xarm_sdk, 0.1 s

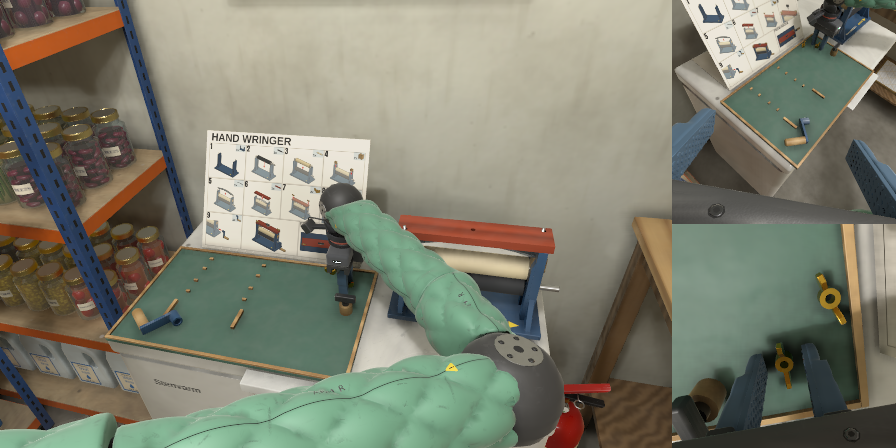R 700 -629 23, 0 1 -100, 93 -36 0, 30. L 693 -11 382, 18 -79 -59, -98 -19 -4, 110. Base. Camera -76 -567 735, 82 -5 -58, -10 -99 -6
right.set_servo_cartesian([700.4, -628.7, 22.6, -179.9, -0.3, 69.0])
right.set_gripper_position(236)
left.set_servo_cartesian([693.1, -10.9, 382.5, -176.0, -53.5, -82.2])
left.set_gripper_position(850)
base.move(0.0, 0.0, 0.0)

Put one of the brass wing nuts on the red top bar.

right.set_servo_cartesian([700.4, -628.6, 23.0, -179.8, -0.3, 68.5])
right.set_gripper_position(4)
left.set_servo_cartesian([692.9, -11.1, 382.5, -175.9, -53.6, -82.2])
